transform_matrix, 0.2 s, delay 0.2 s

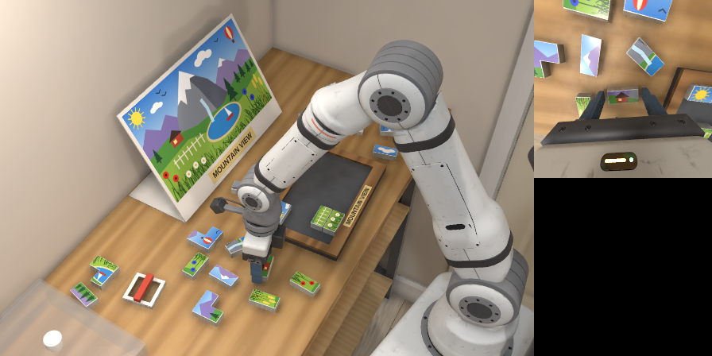R 456 116 23, 0 0 -100, 45 -89 0, 66. Base. Camera -88 724 1136, 45 -52 -73, -75 -66 0
matrix: 0.895 0.447 -0.004 0.456 0.447 -0.895 0.000 0.116 -0.003 -0.002 -1.000 0.023; gripper: 0.066
base: 0.000 0.000 0.000

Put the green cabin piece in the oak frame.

matrix: 0.895 0.447 -0.003 0.456 0.447 -0.895 0.000 0.116 -0.002 -0.002 -1.000 0.021
